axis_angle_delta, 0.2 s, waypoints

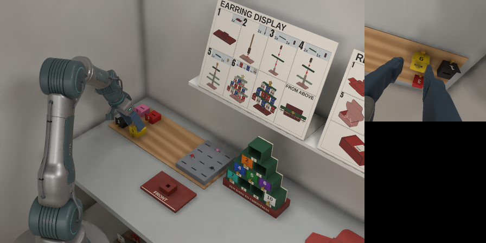R 552 267 66, 39 0 -92, 0 100 0, 49. Base. Camera -416 -935 1277, 57 54 -62, 69 -72 0

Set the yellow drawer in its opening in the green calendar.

position: -0.5 0.4 0.0; rotation: 0.07 -1.00 0.00 3.1
base: 0.0 0.0 0.0
